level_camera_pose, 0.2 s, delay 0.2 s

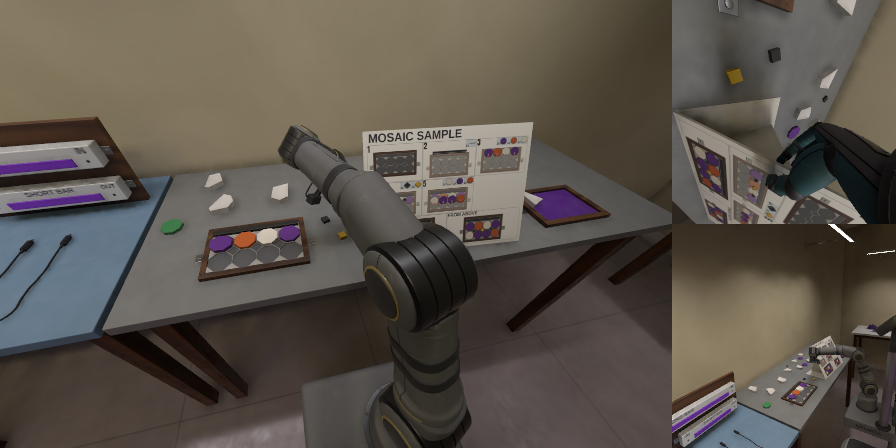R 83 353 477, 89 44 -14, -11 50 86, 8, tips 13 24 104, 13 53 105, 5 36 62. Base. Head -12 44. Camera 1345, 0 69 72, 100 0 0
R521588369589544486489550586008t500500500i500500500m500500500 B500500500 E500500

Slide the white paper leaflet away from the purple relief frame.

R521588369589544486489550586000t500504500i501492500
